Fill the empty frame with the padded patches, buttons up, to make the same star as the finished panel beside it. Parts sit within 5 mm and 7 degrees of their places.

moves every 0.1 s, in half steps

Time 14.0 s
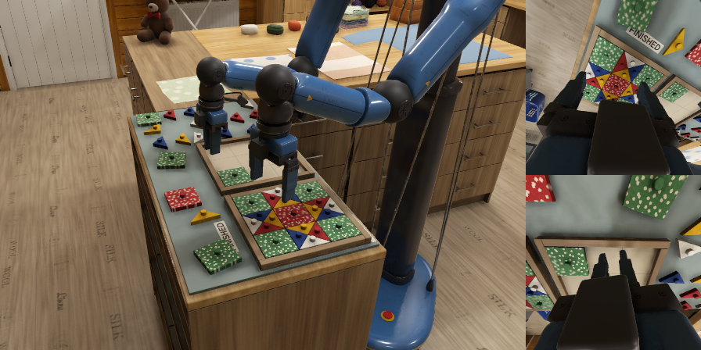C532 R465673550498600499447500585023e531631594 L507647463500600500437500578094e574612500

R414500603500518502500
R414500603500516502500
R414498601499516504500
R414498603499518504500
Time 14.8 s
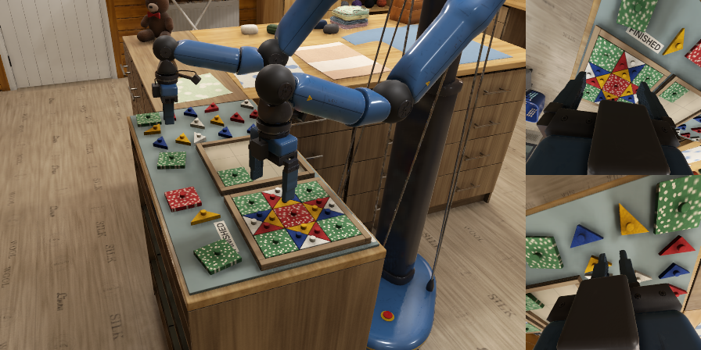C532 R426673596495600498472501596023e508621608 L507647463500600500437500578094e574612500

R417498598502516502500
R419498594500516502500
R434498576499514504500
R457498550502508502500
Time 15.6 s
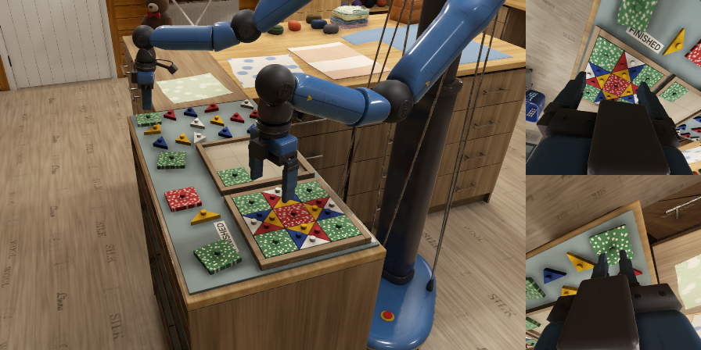C532 R406673620493600499486500599023e490603617 L507647463500600500437500578094e574612500

hold
hold
R500516500
R500532498498500498500
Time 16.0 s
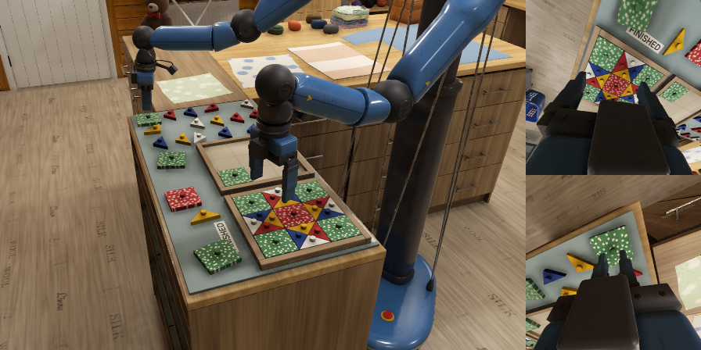C532 R406674620492600499486500599023e490603617 L507647463500600500437500578094e574612500

R500536498
R500530500
R502520500
R500510500
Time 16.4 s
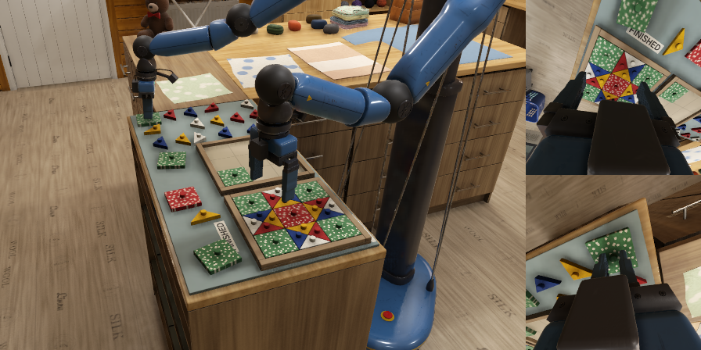C532 R406681619494600498486501599023e487599618 L507647463500600500437500578094e574612500

hold
hold
hold
R502500500500500500477
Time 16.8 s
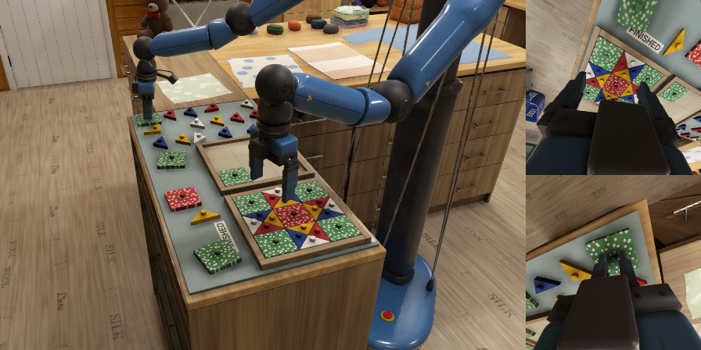C532 R406682619493600498486501599023e486598618 L507647463500600500437500578094e574612500

hold
hold
R500498500
R500496500
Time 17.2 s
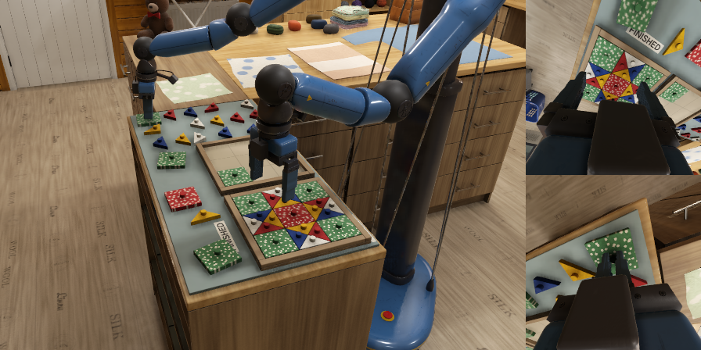C532 R406682619493600498486501599013e486599618 L507647463500600500437500578094e574612500

R500480500
R500464500
R507458495
R519464485
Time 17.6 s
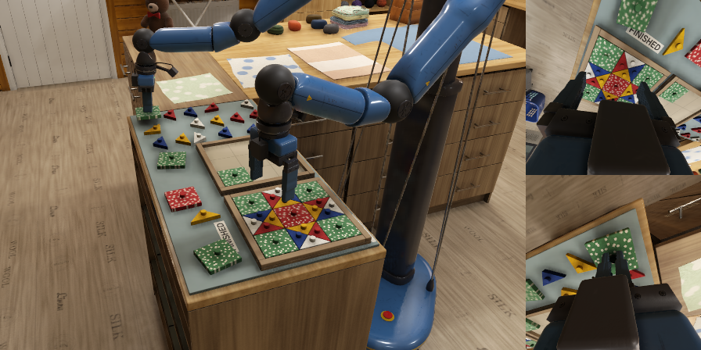C532 R407674618493600498486501599013e490603617 L507647463500600500437500578094e574612500

R542476465500498500500
R566488444
R585496429500498498500
R594500421500496498500
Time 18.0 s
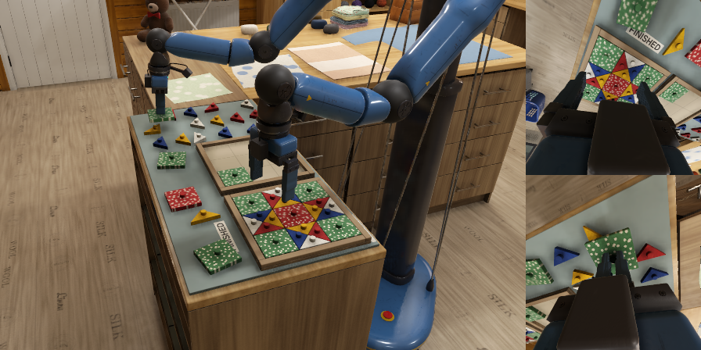C532 R422672606493600499484500599013e504618612 L507647463500600500437500578094e574612500

R597500417
R597500417498496500500
R597502417
R597502417498496498500
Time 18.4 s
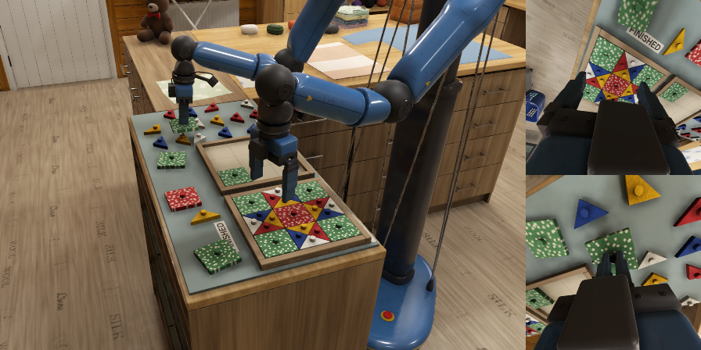C532 R444672587493600498481500598013e522629607 L507647463500600500437500578094e574612500

R597500417
R597500417500496498500
R592502422
R583502429498498500500
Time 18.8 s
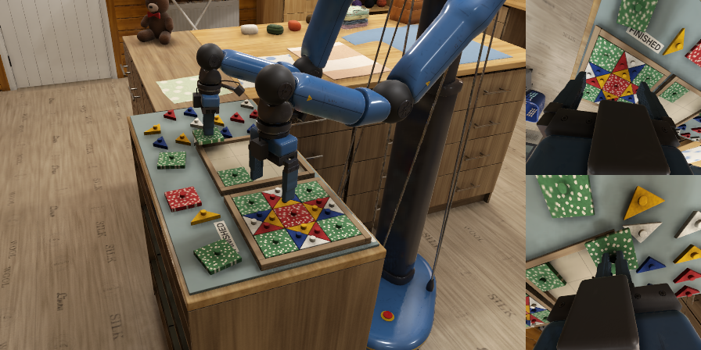C532 R462672572494600499479500598013e536634604 L507647463500600500437500578094e574612500

R559502449498498500500
R536500469
R517500485
hold
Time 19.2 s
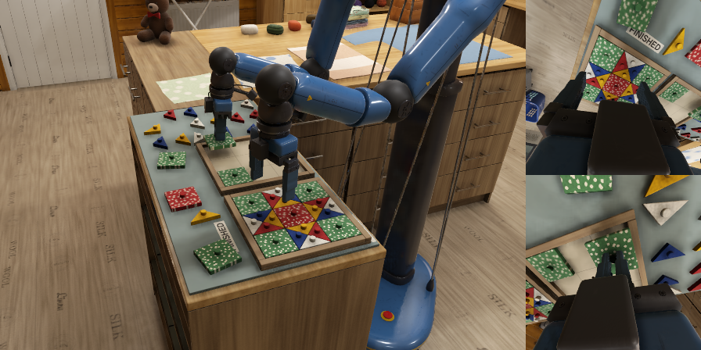C532 R471672564494600498478501598013e542635603 L507647463500600500437500578094e574612500

hold
hold
hold
R498514500
R498528498
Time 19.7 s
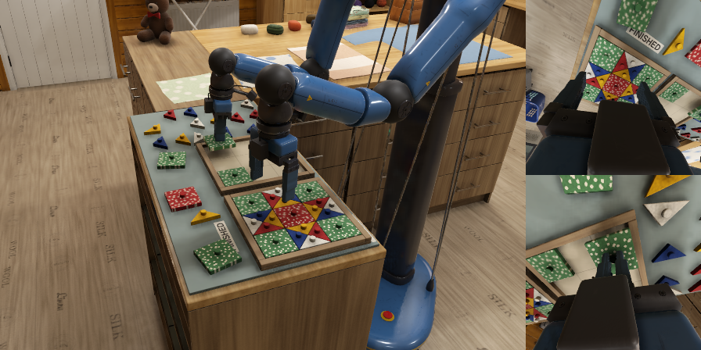C532 R471673564494600498478501598013e542635603 L507647463500600500437500578094e574612500

R500530500
R500524500
R498516502
R496510501
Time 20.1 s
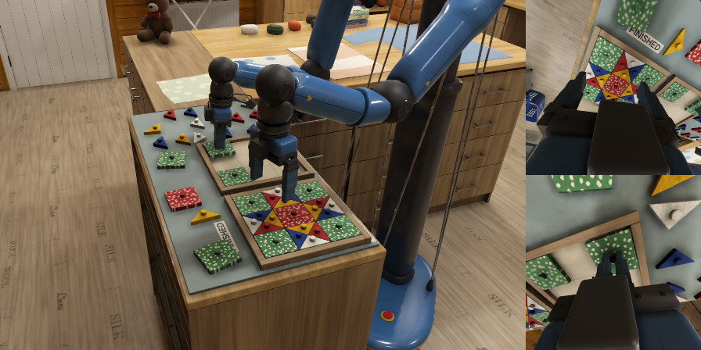C532 R471679564494600498478501598013e542636604 L507647463500600500437500578094e574612500

R496506501
R498504502
hold
hold
R500500500500500500511
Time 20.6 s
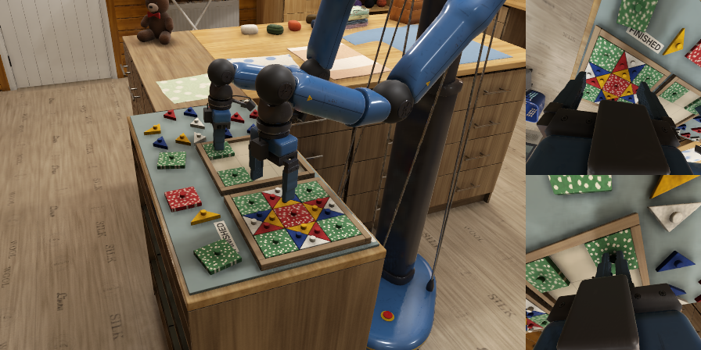C532 R470680564494600498478501598013e542636604 L507647463500600500437500578094e574612500

hold
hold
hold
R500498500
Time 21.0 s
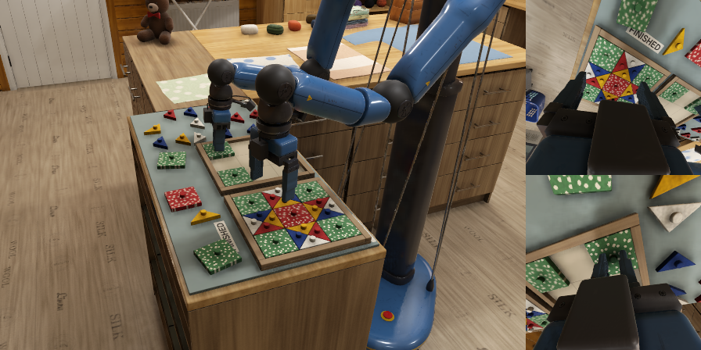C532 R470680564494600498478501598024e542636604 L507647463500600500437500578094e574612500

R500486500
R500472500
R494470497500498500500
R483474493500496498500
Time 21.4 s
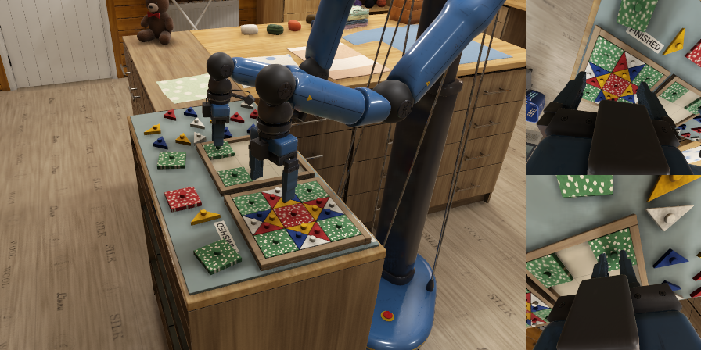C532 R469675564494600498477501597024e541635603 L507647463500600500437500578094e574612500

R458482485500490498500
R435492477503486496500
R416498470503482494500
R409500464503480496500
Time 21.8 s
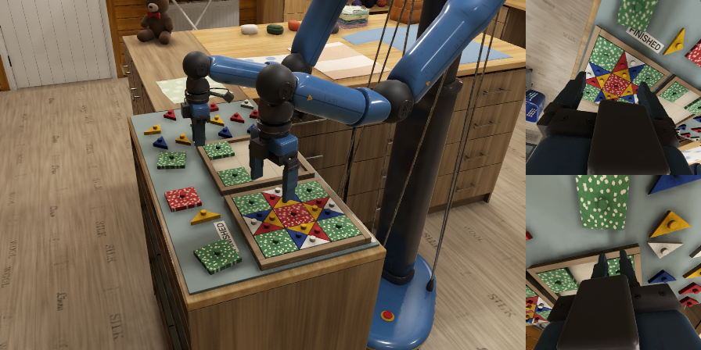C532 R456673559497600499468500595024e527630597 L507647463500600500437500578094e574612500

R411500465501480496500
R418500470501482496500
R442498480502488498500
R467498488500492500500
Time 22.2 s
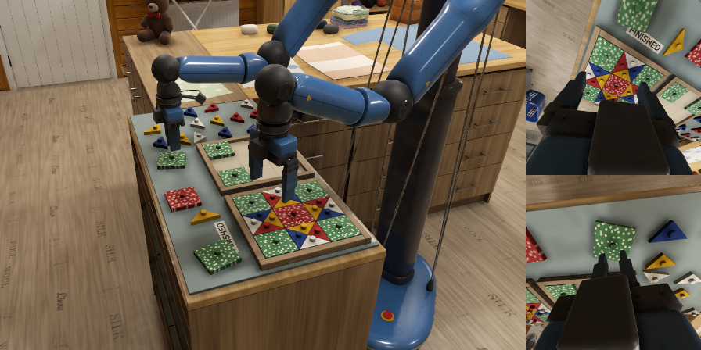C532 R438673552501600500455500590024e510618589 L507647463500600500437500578094e574612500

R485500493
hold
hold
hold
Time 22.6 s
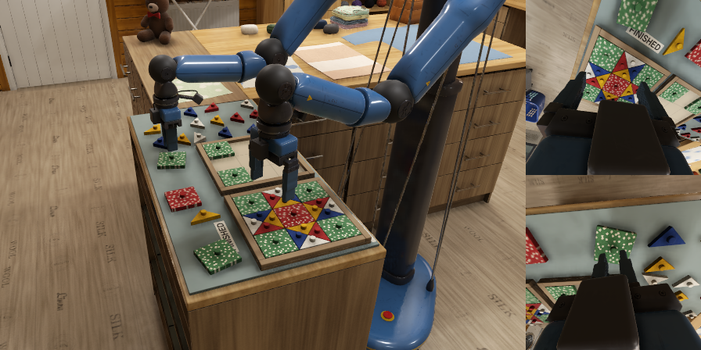C532 R437673552500600500454500589024e508616588 L507647463500600500437500578094e574612500

hold
R500516500
R500532500502500500500
R500534500
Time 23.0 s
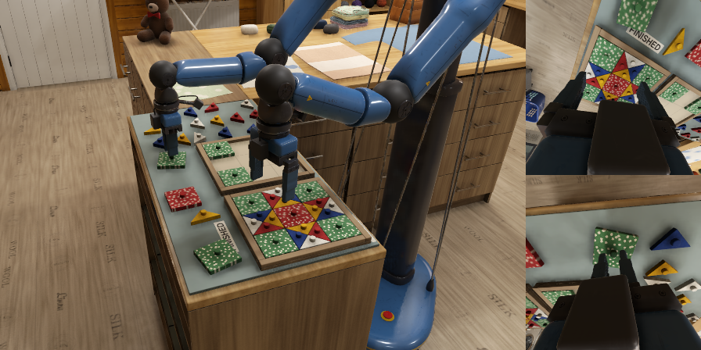C532 R437678552500600500454500589024e508616588 L507647463500600500437500578094e574612500

R500528500
R500518500
R502510500
R500504500
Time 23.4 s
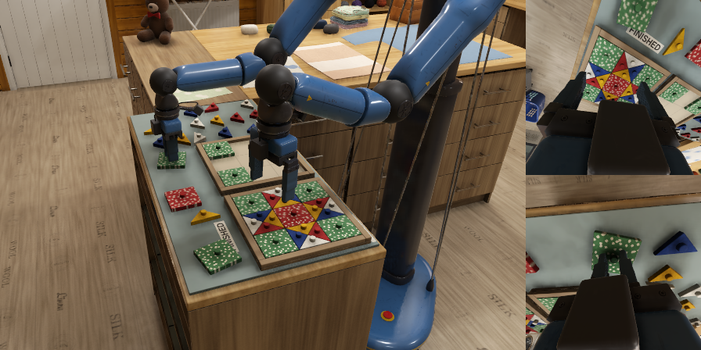C532 R437682552500600500454500589024e508616588 L507647463500600500437500578094e574612500

hold
hold
hold
R502500500500500500477
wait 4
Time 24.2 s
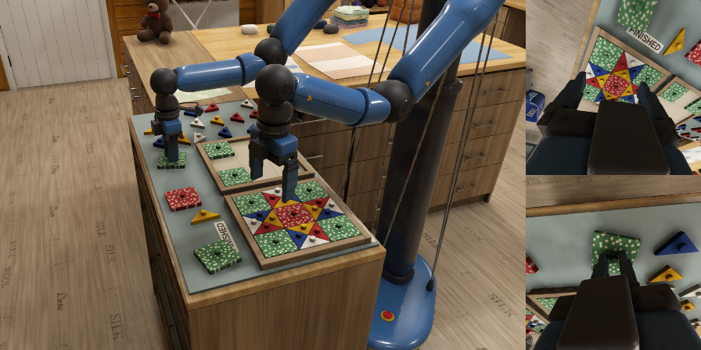C532 R437682552500600500454500589024e508616588 L507647463500600500437500578094e574612500

hold
hold
hold
R500488500
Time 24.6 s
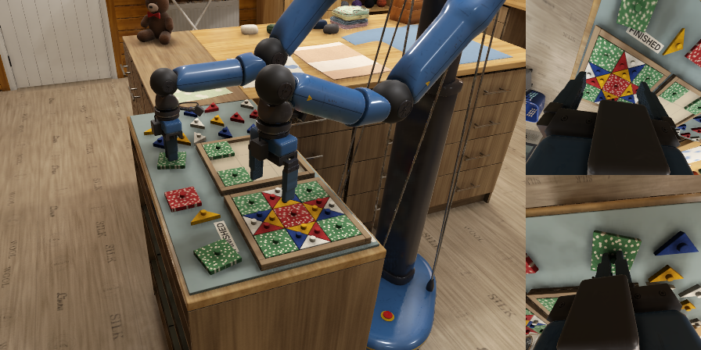C532 R437682552500600500454500589012e508616588 L507647463500600500437500578094e574612500

R500472500
R504462499
R512460498
R537468494502496500500
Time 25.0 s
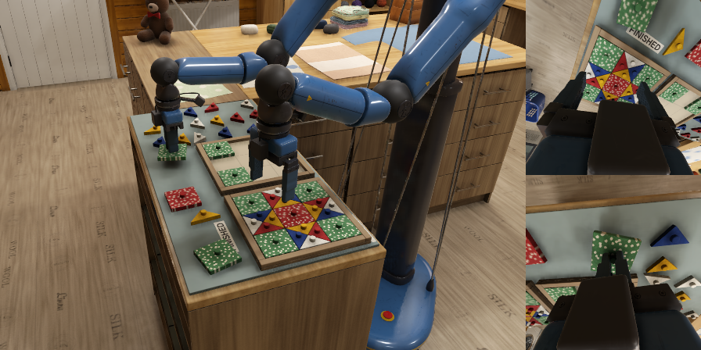C532 R439674551500600500454499589012e509617588 L507647463500600500437500578094e574612500

R570482492502492500500
R599494488500490500500
R618498485500490498500
R626500485500490498500
